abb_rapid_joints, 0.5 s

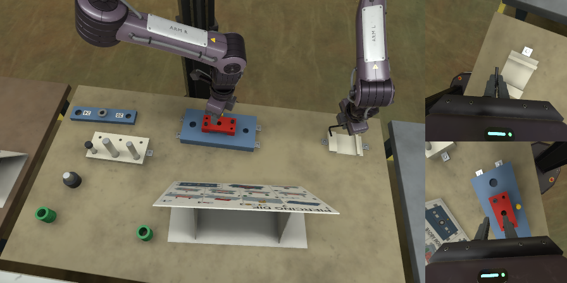R joints 84 18 -112 96 -73 -10 119, 414 -74 127, 0 -11 -99, -75 65 -7, 30. L joints 75 23 -115 42 -74 3 16, 539 349 69, -18 26 -95, 97 -10 -21, 6. Torso joints 915. Base. Camera 888 -228 902, -45 13 -89, 29 96 -1
T_ROB_R: MoveAbsJ [83.5,18.2,-112.0,95.6,-72.8,-9.8,118.9], vmax, fine, tool0;
T_ROB_R: g_MoveTo 29.7;
T_ROB_L: MoveAbsJ [74.9,23.2,-115.3,41.6,-73.8,3.0,15.7], vmax, fine, tool0;
T_ROB_L: g_MoveTo 5.6;
Set_torso [914.9];
Set_base [0.0,0.0,0.0];

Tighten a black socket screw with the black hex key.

T_ROB_R: MoveAbsJ [93.4,6.4,-118.4,94.5,-71.9,-7.1,90.4], vmax, fine, tool0;
T_ROB_R: g_MoveTo 26.4;
T_ROB_L: MoveAbsJ [80.6,24.3,-121.1,54.4,-80.9,29.4,42.1], vmax, fine, tool0;
T_ROB_L: g_MoveTo 0.3;
